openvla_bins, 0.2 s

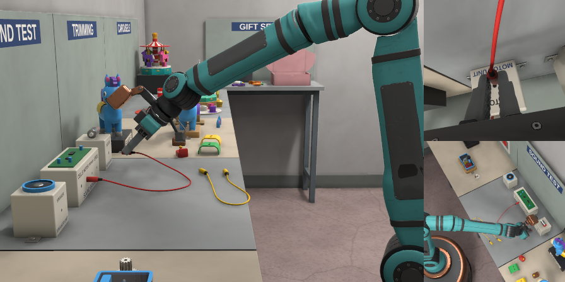R -231 22 1405, -68 70 22, -9 22 -97, 11. Camera 389, 0 -97 -22

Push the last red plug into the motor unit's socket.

122 129 133 129 121 127 0
